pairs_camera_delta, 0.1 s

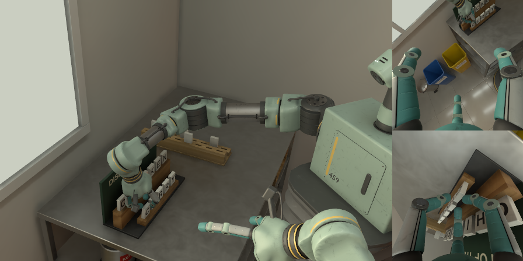R -162 229 1286, 15 65 75, -89 -24 38, 25, tips 0 -23 147, 16 10 146, -17 11 147. L 76 231 812, -62 24 75, 62 -44 65, 142, tips 0 82 147, 71 -41 147, -71 -41 147. Base. Camera 991, 6 -84 -54

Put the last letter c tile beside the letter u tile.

R: position x=+36 y=-24 z=-27 rotation rx=-5.8 ry=-4.2 rz=+5.8 grip=+4 thumb thumb_x=+0 thumb_y=+0 thumb_z=+0 index index_x=+4 index_y=+1 index_z=+1 middle middle_x=-4 middle_y=+1 middle_z=+0 | L: position x=+0 y=+0 z=+0 rotation rx=+0.0 ry=-0.1 rz=+0.0 | base forward=+0 left=+0 turn_left=+0.0
